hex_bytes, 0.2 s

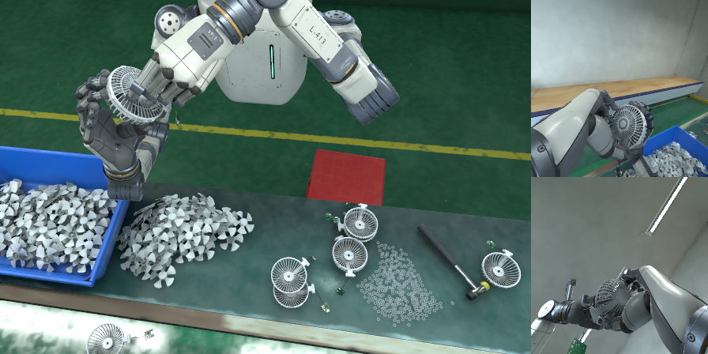R -220 432 399, 76 -65 4, -65 -75 9, 78, tips 15 4 125, 20 98 125, 4 97 125, -12 89 122, -28 91 108. L -196 406 400, -75 66 -3, 25 32 91, 36, tips 15 -12 113, 15 -82 113, 6 -44 75, -10 -40 66, -21 -39 60. Camera 1006, -4 86 51, 100 5 0

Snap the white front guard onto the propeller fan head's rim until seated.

8027FD81E8008008005788008008008008008008008008008008008008008008007F480E81C8008008009EB800800800800800800800800800800800800800800800
